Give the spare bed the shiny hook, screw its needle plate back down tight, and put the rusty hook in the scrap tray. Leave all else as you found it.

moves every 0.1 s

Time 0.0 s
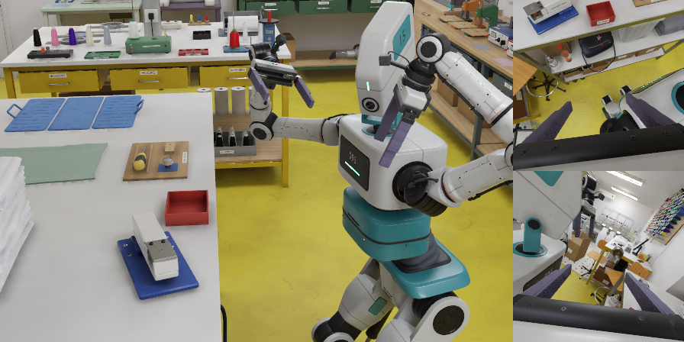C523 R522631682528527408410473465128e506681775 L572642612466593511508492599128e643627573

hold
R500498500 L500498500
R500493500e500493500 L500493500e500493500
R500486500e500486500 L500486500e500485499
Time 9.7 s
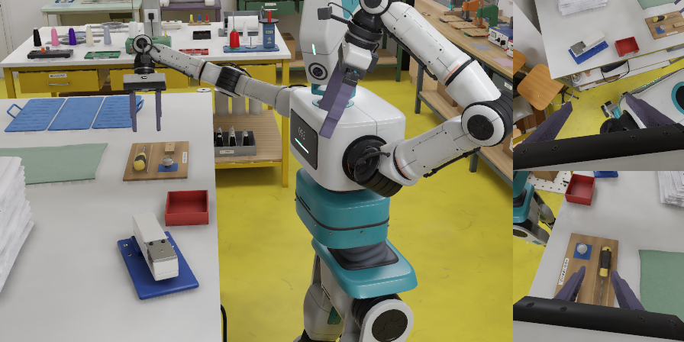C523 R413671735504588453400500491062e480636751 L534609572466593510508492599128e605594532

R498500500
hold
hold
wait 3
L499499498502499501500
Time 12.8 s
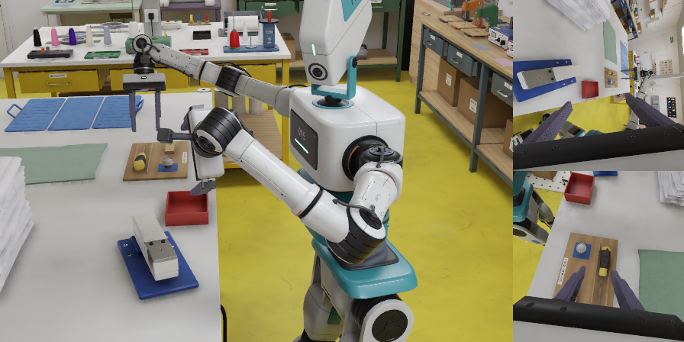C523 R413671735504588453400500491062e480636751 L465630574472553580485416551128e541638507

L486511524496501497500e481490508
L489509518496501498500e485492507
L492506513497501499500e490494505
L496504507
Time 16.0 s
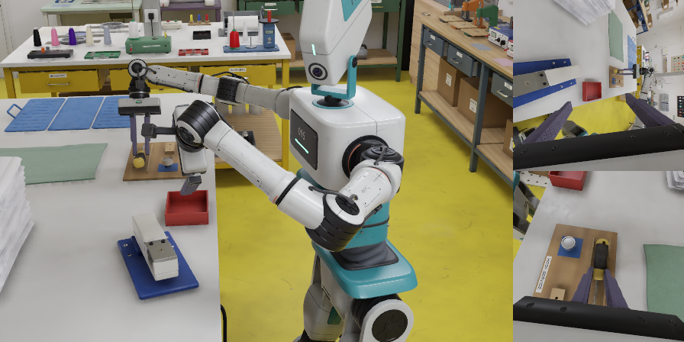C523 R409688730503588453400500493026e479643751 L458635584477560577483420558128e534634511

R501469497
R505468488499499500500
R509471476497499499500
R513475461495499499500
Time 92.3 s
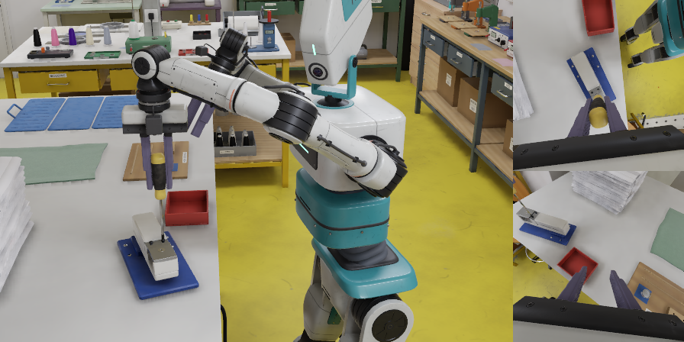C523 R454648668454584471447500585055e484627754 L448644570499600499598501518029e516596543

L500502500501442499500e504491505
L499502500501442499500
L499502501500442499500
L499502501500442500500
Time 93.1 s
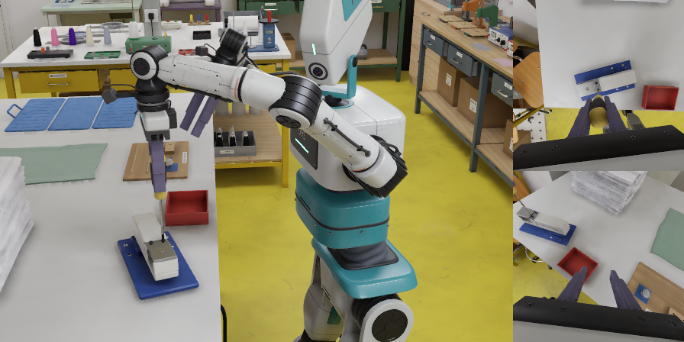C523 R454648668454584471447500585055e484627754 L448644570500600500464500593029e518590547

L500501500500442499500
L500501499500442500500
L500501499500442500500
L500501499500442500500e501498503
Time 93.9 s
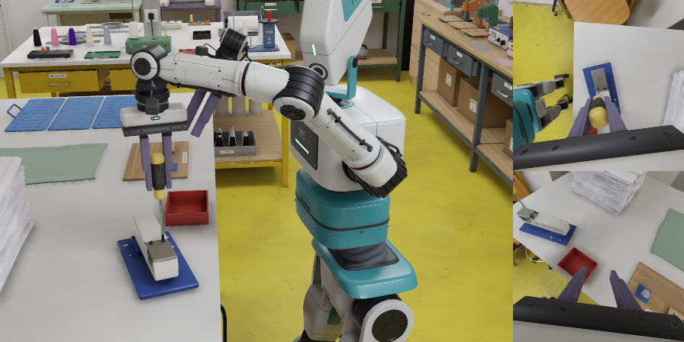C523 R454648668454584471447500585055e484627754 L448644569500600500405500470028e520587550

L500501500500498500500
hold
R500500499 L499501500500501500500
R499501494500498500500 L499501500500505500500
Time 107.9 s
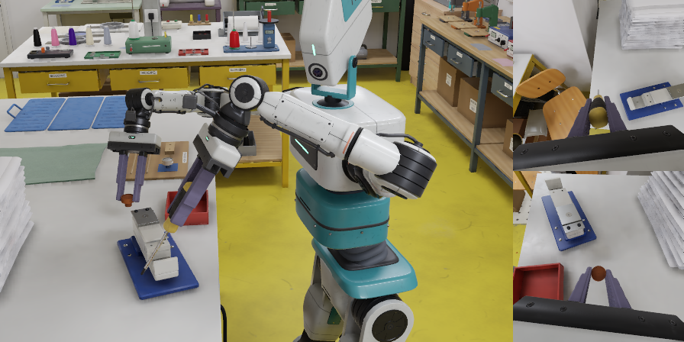C523 R416684634490584447402500519033e464646729 L462638522448584486474500596028e563609510

R500528501
R500520500
R501513500
R501507500
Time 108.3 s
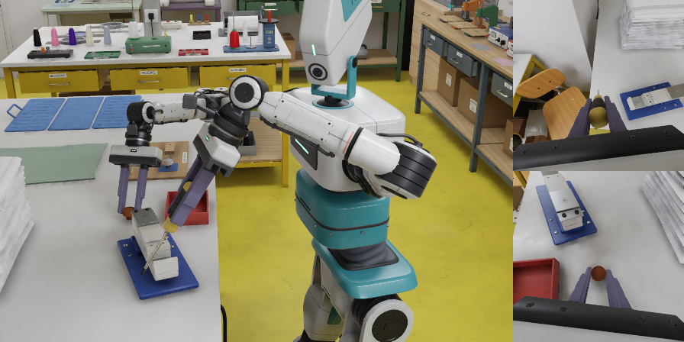C523 R416692634490584447402500519033e465650730 L462638522448584486474500596028e563609510

R500505500
hold
hold
R500501500500500500517
hold
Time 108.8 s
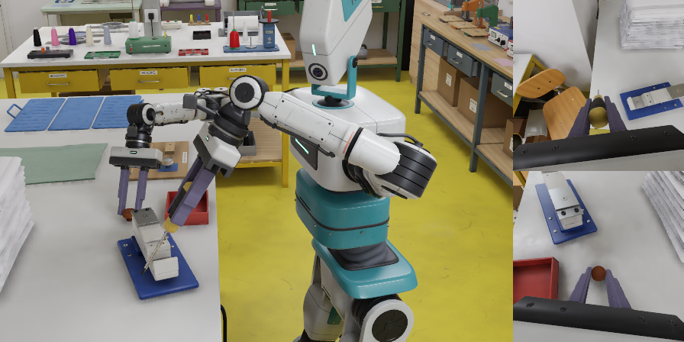C523 R416693634490584446402500519033e466651730 L462638522448584486474500596028e563609510

hold
hold
R500498500
R501493502
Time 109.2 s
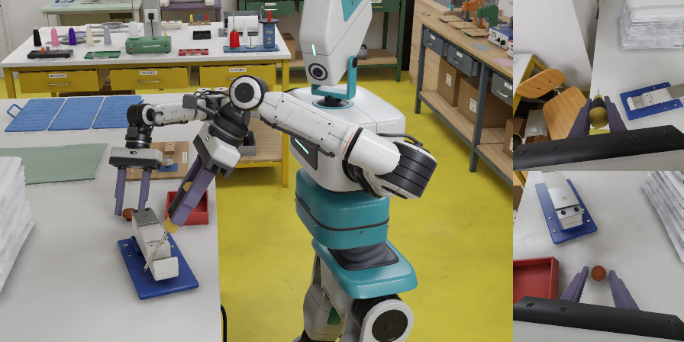C523 R416693634490584446402500519050e466651730 L462638522448584486474500596028e563609510

R501487505
R502479511500501500500
R504473518500502500500
R506476529500504500500
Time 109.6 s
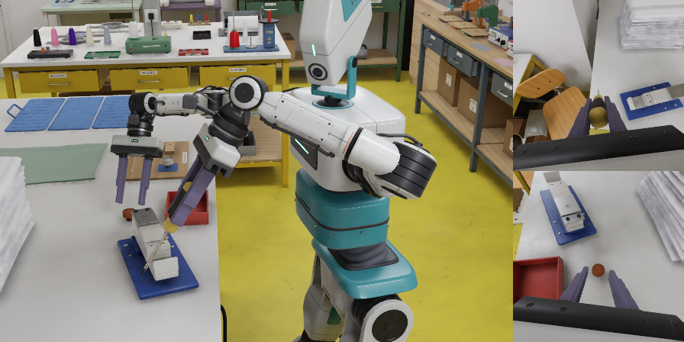C523 R417684638489584447402500520050e467647733 L462638522448584486474500597028e563609510

R509484538500507500503
R510490546500510500500
R512494550500511499504
R512495551500512499500
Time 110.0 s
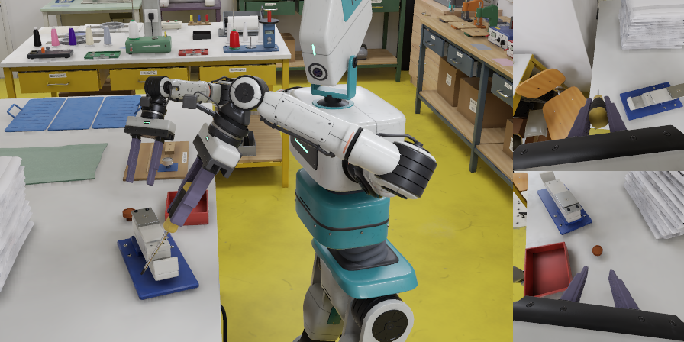C523 R421679657481584448406499534050e478645749 L462638522448584486474500597028e563609510

R512496551500512499506
R512496552500512499500
R512496552500512499500
R513495552501512500500
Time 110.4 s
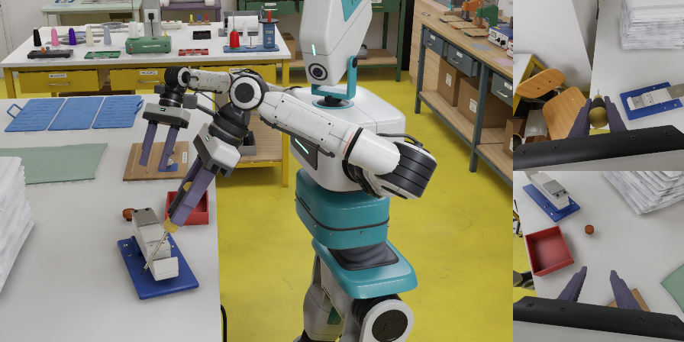C523 R426677680472583452414500551056e495643764 L462638522448584486474500597028e563609510

R512495552501512500500
R512496552500512499500
R512496551500511499504
R512496550500511499500
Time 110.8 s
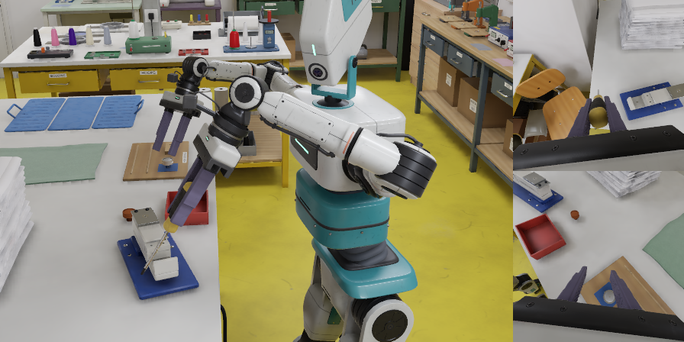C523 R431675703464583458424500565056e515638772 L462638522448584486474500597028e563609510

R511496547500511500500
R509497536501509500500e528496504
R506498524501505499500e516500502
R502499513500503499500e507502501
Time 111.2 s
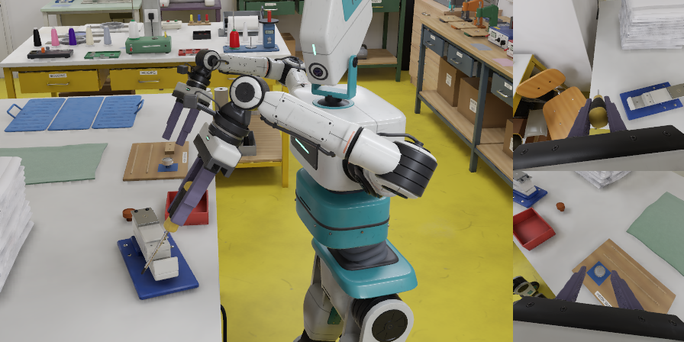C523 R435673719459584463433500574060e528636774 L462638522448584486474500596028e564609510

Re502500500
R500500501
hold
hold
hold
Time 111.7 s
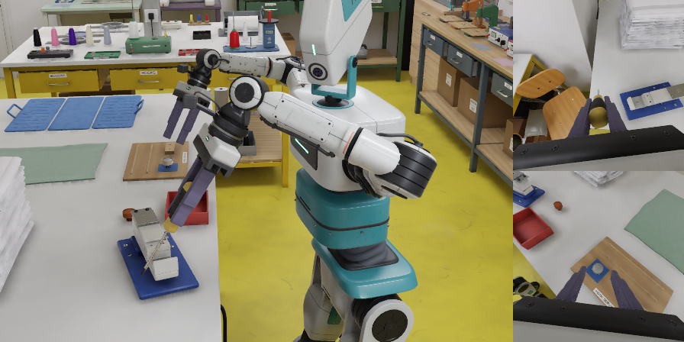C523 R435673720459584464434501575060e529636774 L462638522448584486474500596028e563609510

hold
R498506498500500500497
R496513496
R493521494
R492525492500500501492
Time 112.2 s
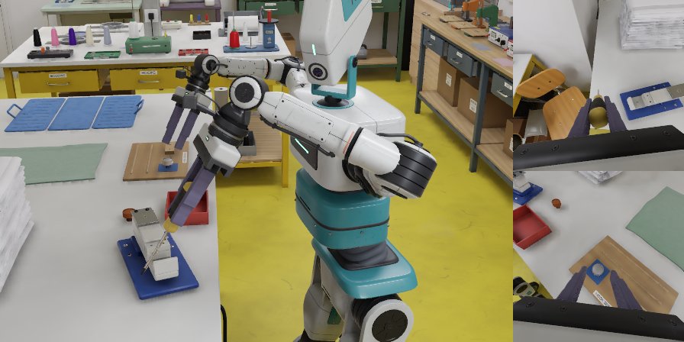C523 R434677719459584464434501575057e528636774 L462638522448584486474500596028e563609510

R493525493
R494521495
R496516497
R497513497
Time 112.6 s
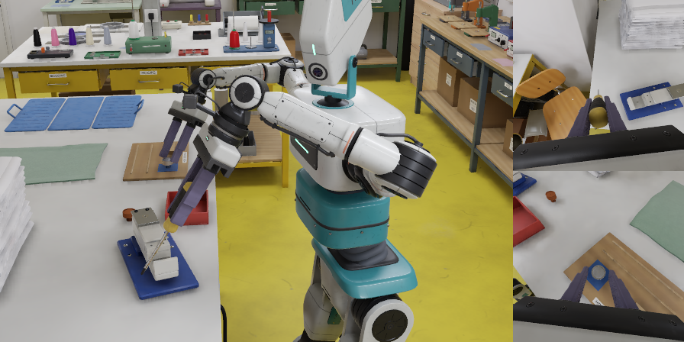C523 R431688716459584464434500575049e526636774 L462638522448584486474500596028e563609510

R498508498
hold
hold
R500500501500500500471
hold
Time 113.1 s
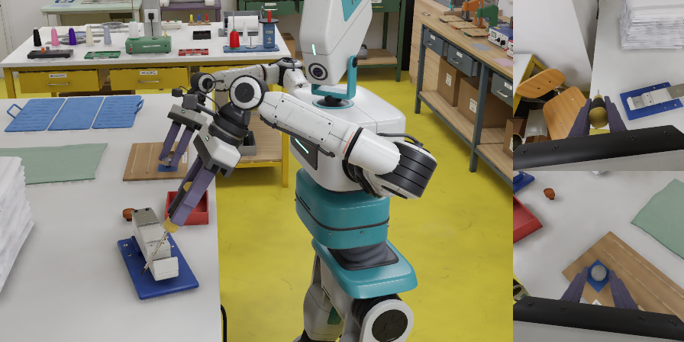C523 R430690716459584464434500575049e525636774 L462638522448584486474500596028e563609510

R500500500
hold
hold
hold
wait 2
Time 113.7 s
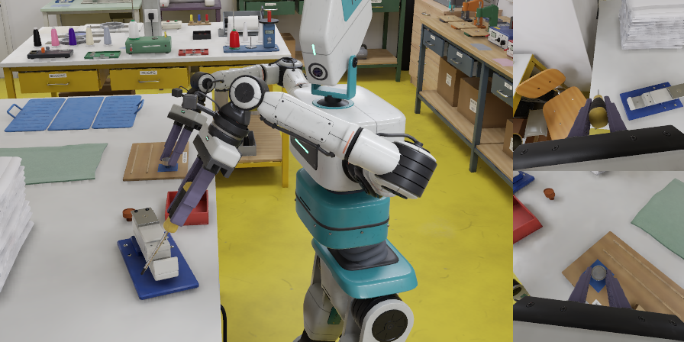C523 R430690716459584464434500575033e525636774 L462638522448584486474500596028e563609510

hold
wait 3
R500493500
R500485500
R500477500
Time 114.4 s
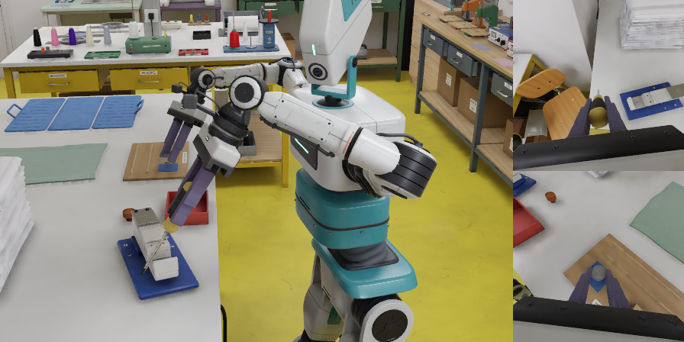C523 R430686716459584464434500575032e525636774 L462638522448584486474500596028e563609510

R500471500
R500468500
R500468500
R500470497500499500500
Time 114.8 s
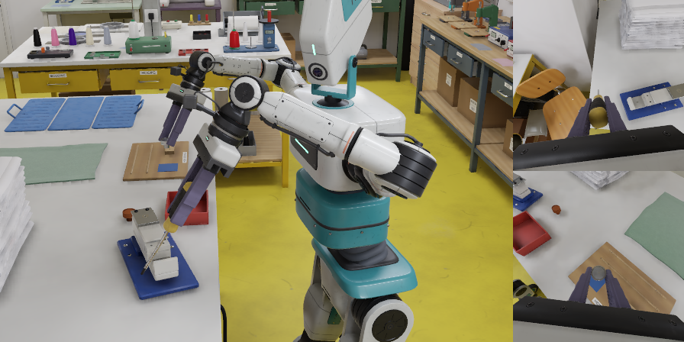C523 R430672716459584464434500575032e523637774 L462638522448584486474500596028e563609510

R501474490500498500500
R503484473500494500500
R504493457500490500500
R505498448500489500500
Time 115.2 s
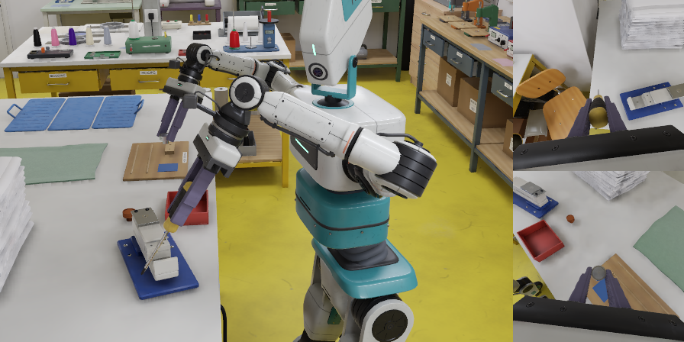C523 R432666702463584460427500568032e514638772 L462638522448584485474500596028e563609510

R505499445500488500500
R506500444500487500500e460505484
R505499444500487500500e461502481 Le501499500
R506500445499488500500
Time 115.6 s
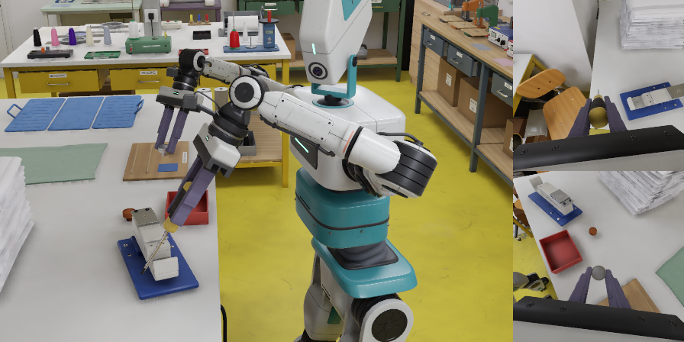C523 R434666681470584455416500555032e497640765 L462638522448584485474500596028e564609510

R506500445499488500500
R506500445499488500500
R506499445500488500500
R506499445500488501500
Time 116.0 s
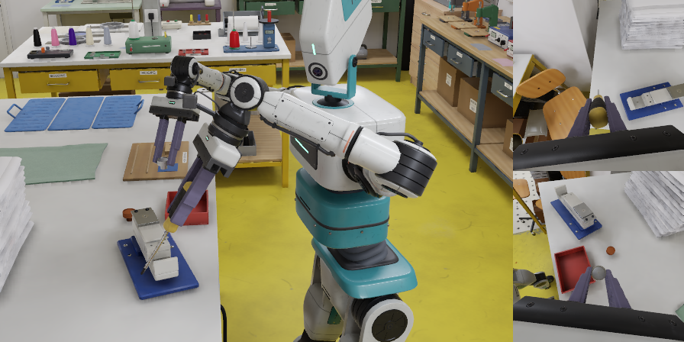C523 R437666657479584450408500539032e480642752 L462638522448584485474500596028e564609510

R506499445499487501500
R506500446499487500500e471497461
R506500446499488500500
R506499445499488501500
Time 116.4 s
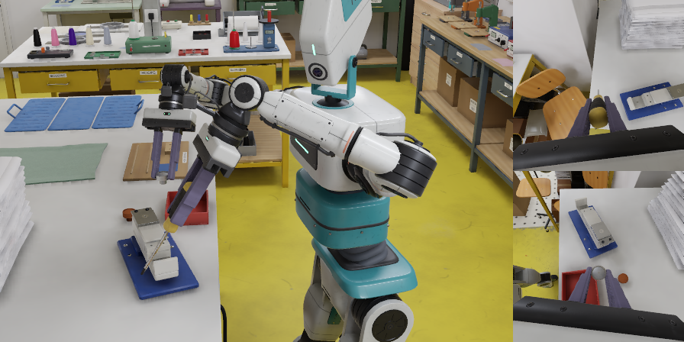C523 R440666630490584447402500518032e467641734 L462638522448584485474500596028e564609510

R506499445499488501500
R506499446499488500500
R506499446499488500500
R506500446500488501500
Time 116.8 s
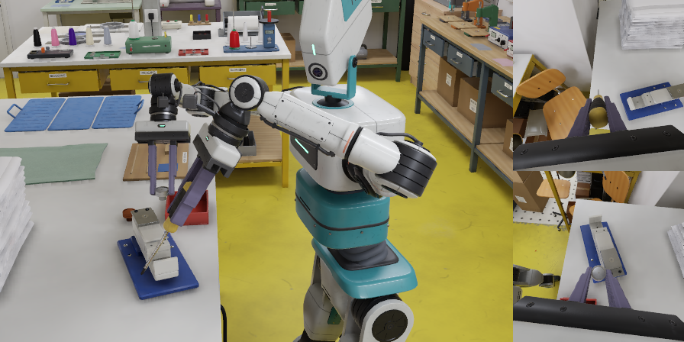C523 R442666609500584446400501502032e459640712 L462638522448584485474500596028e564609510

R505500446500488501500
R505499446499488501500
R505499446499489500500
R505499446499489500500
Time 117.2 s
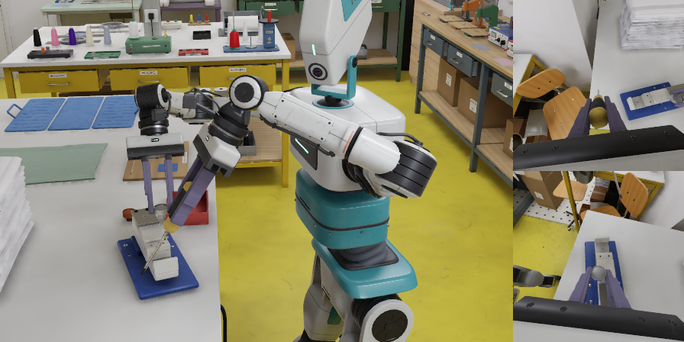C523 R445666585510584447401501483032e458637688 L462638522448584485474500596028e564609510

R505499447499488501500
R505500450499489501500
R504502455499491501500
R503510469499494501500
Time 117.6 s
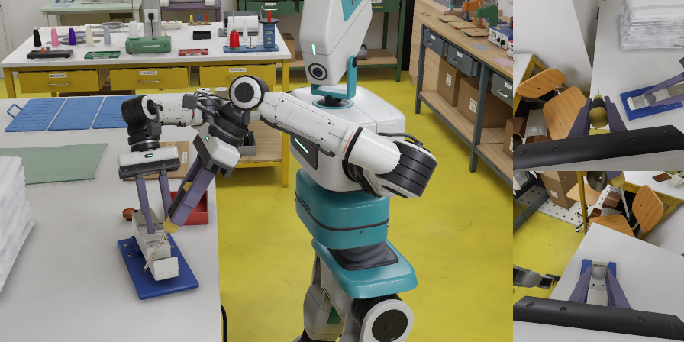C523 R448667563519584449406501466032e467633662 L462638522448584485474500596028e564609510

R501519484499497501500
R498518495
R498510500
hold
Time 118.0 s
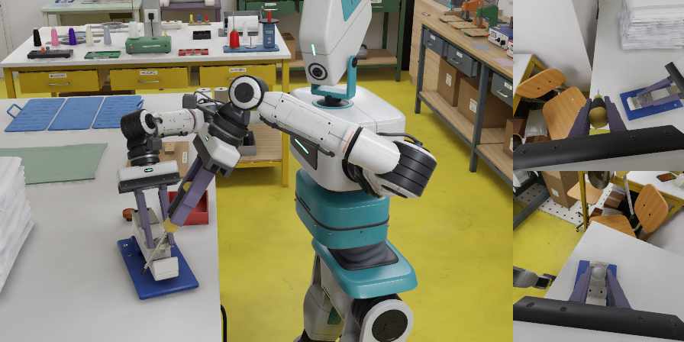C523 R448673559520584449407500464032e469635658 L462638522448584486474500597028e564609510

R500500500
hold
hold
R500505500
R500510500
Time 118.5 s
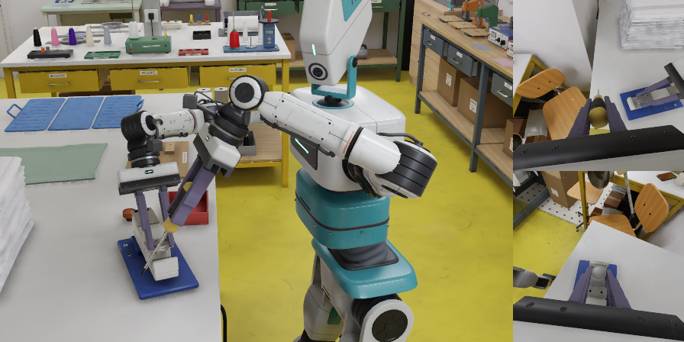C523 R448675559520584449407500464032e469636658 L462638522448584486474500596028e564609510

R500513501
R500513501
R500512500
R500510500
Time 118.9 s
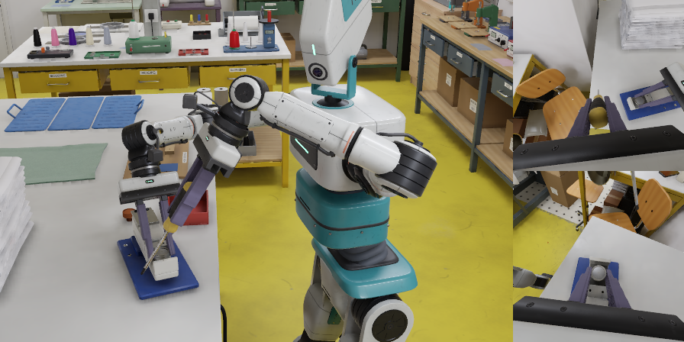C523 R448680559520584449407500464032e468639659 L462638522448584486474500596028e564609510

R500507500
R500504500
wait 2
R500501500500500500516
hold
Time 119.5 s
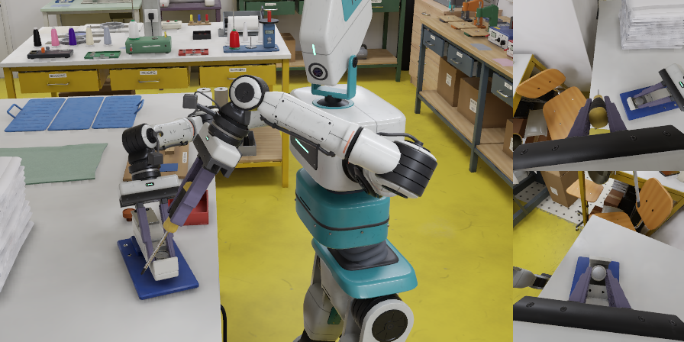C523 R448682559520584449407500464032e468641659 L462638522448584486474500596028e564609510

hold
hold
hold
R500495502
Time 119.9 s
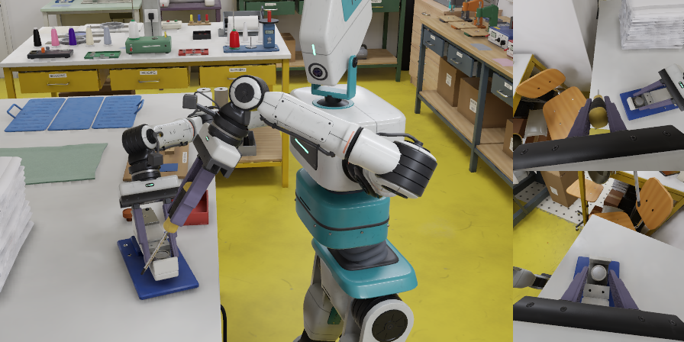C523 R448682559520584449407500464048e468641659 L462638522448584486474500596028e564609510

R499489505
R496480509
R494474514500500500503
R492474521
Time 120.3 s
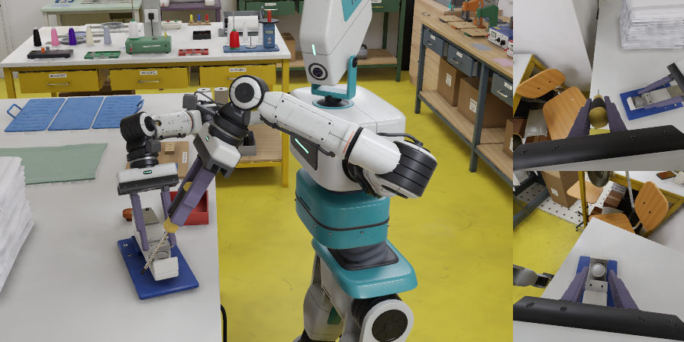C523 R447674563519584449407500464048e466637662 L462638522448584486474500597028e564609510

R490478528500499500507
R487484534
R486487538500500500505
R485489540
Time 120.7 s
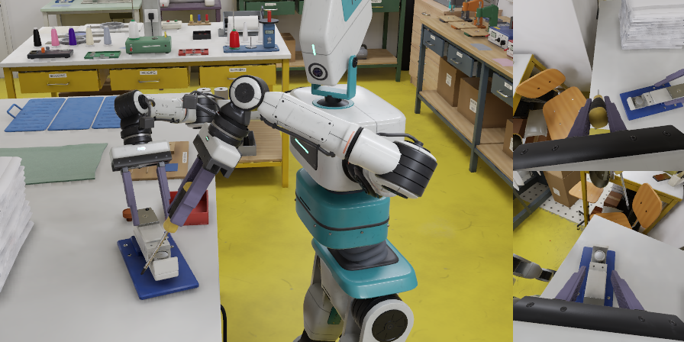C523 R441666577519584449407499464060e461635674 L462638522448584486474500597028e564609510

R485489540501500499504
R486490539
R487491535
R490493527
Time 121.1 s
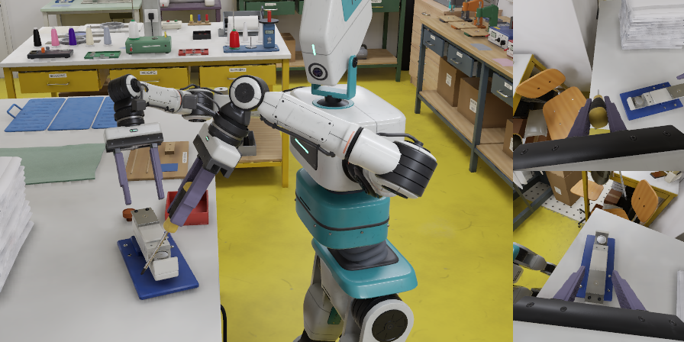C523 R435662592520584449407500464064e459634686 L462638522448584486474500597028e564609510

R493495518
R497498509
R499499503
hold
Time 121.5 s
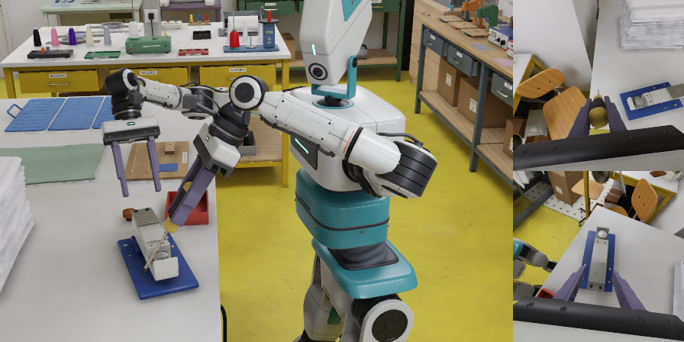C523 R433661599520584449407500464064e458634690 L462638522448584486474500596028e564609510

hold
hold
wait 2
R501508498
R501516496
